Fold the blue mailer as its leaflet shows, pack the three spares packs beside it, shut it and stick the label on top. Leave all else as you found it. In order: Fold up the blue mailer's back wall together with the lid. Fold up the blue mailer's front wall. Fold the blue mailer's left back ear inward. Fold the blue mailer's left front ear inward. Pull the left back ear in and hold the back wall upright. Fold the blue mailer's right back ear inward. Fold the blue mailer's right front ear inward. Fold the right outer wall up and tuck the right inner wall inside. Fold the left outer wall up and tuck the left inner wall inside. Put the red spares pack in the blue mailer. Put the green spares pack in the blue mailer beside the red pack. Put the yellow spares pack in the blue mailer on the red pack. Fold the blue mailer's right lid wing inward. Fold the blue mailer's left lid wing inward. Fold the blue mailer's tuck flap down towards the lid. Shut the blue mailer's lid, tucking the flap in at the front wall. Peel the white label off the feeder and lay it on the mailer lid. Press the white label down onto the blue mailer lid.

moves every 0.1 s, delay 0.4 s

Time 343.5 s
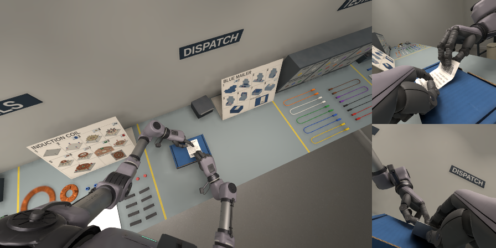C569 R518703283454561564488424564000t515541624i521553624m505554625r488543556l472540551e534647172 L498713297522591465403517484000t532422595i527385619m505460564r489463558l473464555e437648244

R504499489t500499500i500501500m500502500 L500506498i499511504
R505500486t500499500i500502500 Li499512504
R507499483t501498499i500504500m500503500 Li499513505
R506499482t501495499i501506500m500506500r500499503l500499502
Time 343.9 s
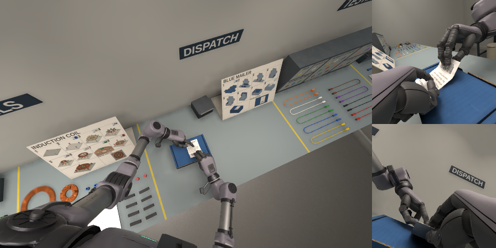C569 R518702282454561564488424564000t515539624i521553625m505555625r488543556l472540551e534646171 L498713297522591465403517484000t532422595i527386620m505460564r489463558l473464555e437648244

R505500482t502494499m500505500r500499505l500499504 Li499514505
R504500486t502495499i500504501r500499505l500499504 Li498515505
Rt503496500r500499505l500499505 Li498516505
Rt501499500r500499505l500499504 Li498517505
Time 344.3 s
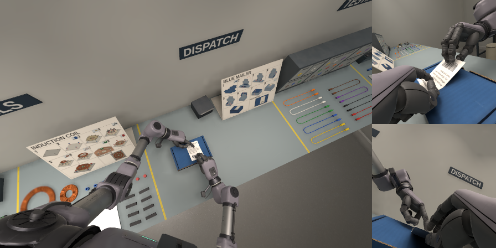C569 R520702278454561565488424564007t514535624i521557624m505558625r488543556l472540551e535646167 L498713296522591465403517484000t532422595i527385619m505460564r489463558l473464555e438648243

Rt500501501i500501500r500499504l500499504 Li498518505
Rr500499503 L497507499
Li498519506
hold
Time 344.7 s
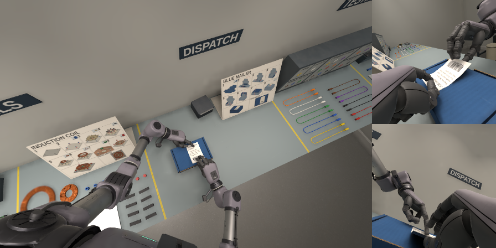C569 R521702274454561564488424564016t516530624i522561625m505561625r489541563l473538557e536645164 L498713297522591465403517484000t532422595i527386620m505460564r489463558l473464555e438648244

Li498519506
Li498521506
hold
Li498522506
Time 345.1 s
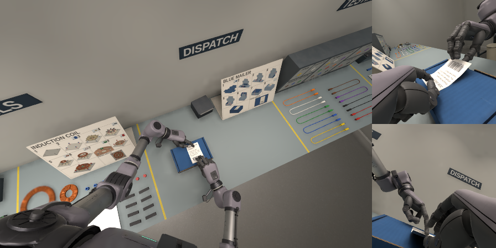C569 R521702274454561564488424564015t516532625i522562625m505561625r489540566l473538559e536645164 L498713297522591465403518484000t532422595i527386620m505460564r489463558l473464555e438648244

Li498522506
R500501497 Li498523506
R503502492
R510499489 Li498524506
R518491490
R523485493 Li498525506
R526481494
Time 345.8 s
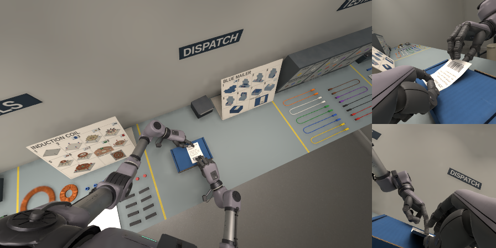C569 R522702273454561564488424564015t516532625i522562625m505561625r489540566l473538559e537645163 L499713297523591465403518484000t532422595i527387620m505460564r489463558l473464555e438648244

R528480494
R529479494 Li498525505
R522484495
R510492497 Li497526505
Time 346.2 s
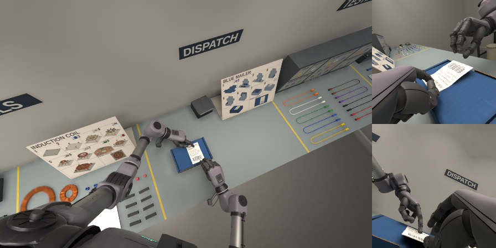C569 R530698270454561564488424564015t516532625i522562625m505561625r489540566l473538559e546643157 L499713297523591465403518484000t532422595i527388621m505460564r489463558l473464555e438648244

hold
hold
hold
L497499499
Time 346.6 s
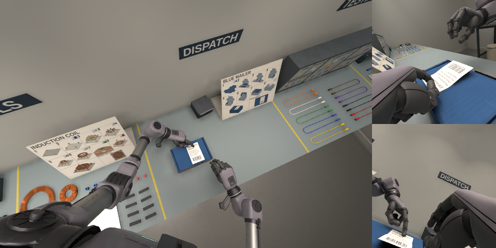C569 R541690268454561564488424564015t516532625i522562625m505561625r489540566l473538559e556641153 L499712297523591465403518484000t532422595i526390621m505460564r489463558l473464555e438648244

L500491497
R499500500 L501492484500497504500i498521503
L502497472500496503500i499515501
L502504477499497502500i500505501
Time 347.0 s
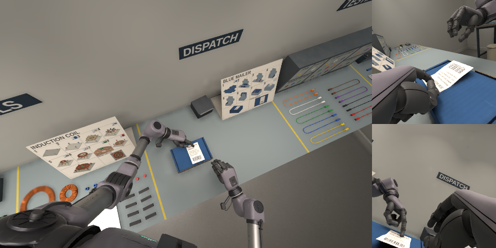C569 R541690267454561564488424564015t516532625i522562625m505561625r489540566l473538559e556641153 L499712297523591465403518484000t532422595i526390621m505460564r489463558l473464555e438648243

L501510490i500500501
L500515497i500496501
L500520496i501493500
L500520496i501490500
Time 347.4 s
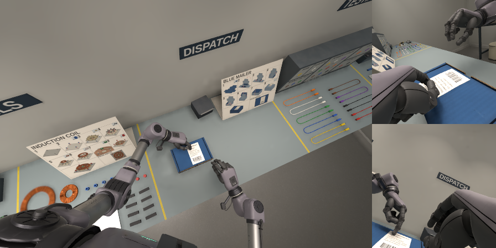C569 R540690267454561564488424564015t516532625i522562625m505561625r489540566l473538559e556641153 L500709290521592466403515480000t532422595i524414625m505460564r489463558l473464555e437649234

L501517496i501488499
L503508495i501488499
L505497491i501493499
L507494484i501493499
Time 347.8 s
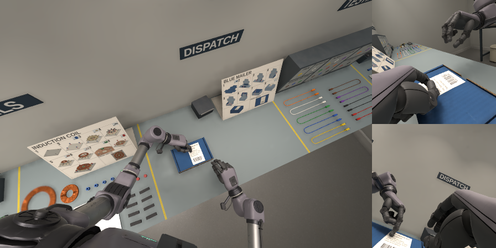C569 R540691268454561564488424564015t516532625i522562625m505561625r489540566l473538559e556641153 L500710289525591466404519480000t532422595i524413625m505460564r489463558l473464555e437649234

L508495482i501490497
L505503487
L502510493
L501512499i500499499
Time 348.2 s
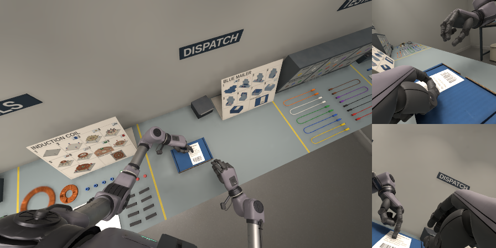C569 R541690267454561564488424564015t516532625i522562625m505561625r489540566l473538559e556641152 L501710287522591466403515479000t532422595i526398624m505460564r489463558l473464555e437650231

L500511500
L500508499
L500505499
L501496499
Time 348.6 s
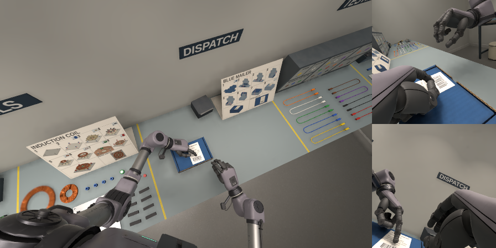C569 R540690267454561564488424564015t516532625i522562625m505561625r489540566l473538559e556641153 L502712283520592466403514479000t532422595i527389621m505460564r489463558l473464555e438650228

L502488496
L504488489i500503502
L506495483i500501501
L505504486
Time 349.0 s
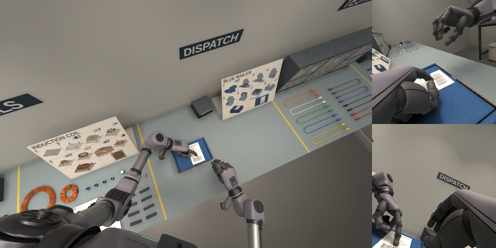C569 R541690267454561564488424564015t516532625i522562625m505561625r489540566l473538559e556641153 L503712282522591466403515479000t532422595i527388620m505460564r489463558l473464555e438650228

L503510494
L501512500
L500511500
L500508499
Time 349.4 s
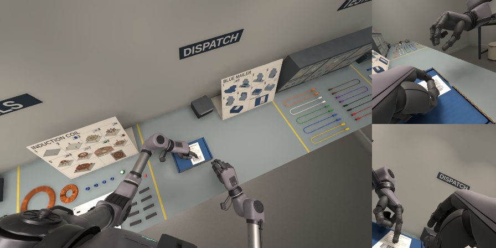C569 R540690267454561564488424564015t516532625i522562625m505561625r489540566l473538559e556641153 L504709277520592466403514479000t532422595i526390622m505460564r489463558l473464555e439650222

L500507499i500502500
hold
Li500504501
Li500503501
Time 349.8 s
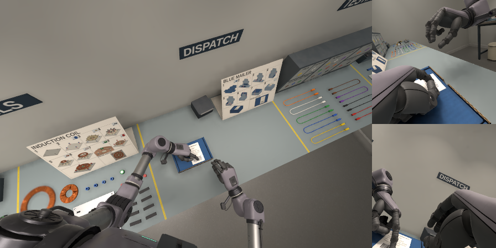C569 R540690267454561564488424564015t516532625i522562625m505561625r489540566l473538559e556641153 L505713277522591466403515480000t532422595i527388621m505460564r489463558l473464555e440650223

hold
R501499500t499499500i500501500m500502500 L500503499i500503502
R506496501t499495500i500505500m500505500 L500494499i499507503
R512493502t500492500i501508500m500508500 L500484499i499507503
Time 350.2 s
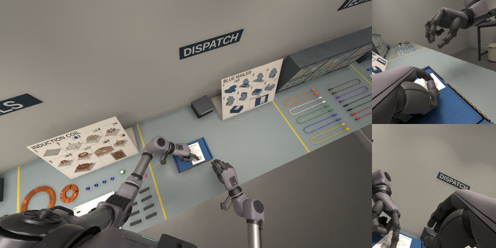C569 R540690267454561564488424564015t516532625i522562625m505561625r489540566l473538559e556641153 L505713277523591466403516480000t532422595i527387619m505460564r489463558l473464555e439650223

R515491503t500489500i501511500m500510500 L498477499
R514490504t500489500i501511500m500511500 L493475498i500499500
R513491504t500488500i501511500m500512500 L481475492i500497499
R514491503t500488500i501511500m500512500 L470474488
R513491502t500488500i501511500m500511500 L463474485
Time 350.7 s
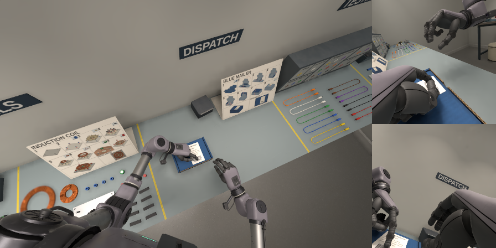C569 R545688268454561564488424564030t515524625i522569625m505569625r489540566l473538559e560640152 L504707277521592466403514479000t532422595i526393622m505460564r489463558l473464555e438650221

R513491503t500489500i501511500m500511500 L461474484
R513491503t500489500i501511500m500511500 L461474484
R513491503t500489500i501511500m500511500 L464476485
R508495502t500488500i501511500m500511500 L478485491
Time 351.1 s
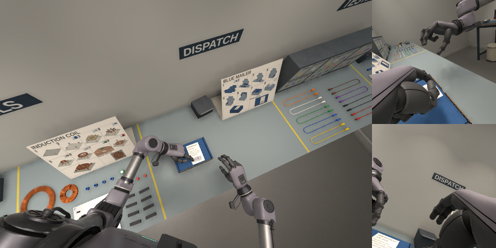C569 R550684270454561564488424564058t515510625i524583625m505584625r489540566l473538559e568638152 L493696272520592466403514479000t532422595i526390621m505460564r489463558l473464555e427649216

Rt500489499i501508500m500511500 L492495497
Rt500492498i500505500m500509500
R500500500i500504499
hold
